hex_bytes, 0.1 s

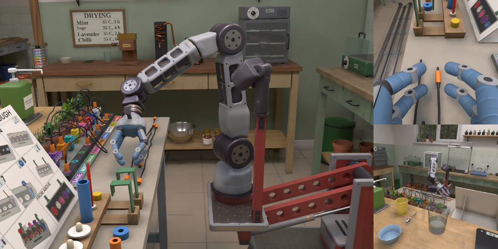R -184 434 1053, -1 64 -77, -100 -1 0, 25, tips 18 -21 147, 18 21 147, -18 21 147, -18 -21 147. Base. Camera 1295, -1 30 95, 100 2 0

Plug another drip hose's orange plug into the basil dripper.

7F880B834800800800D5A8008328008007CE7FF8007CE7FF8008327FF800800800
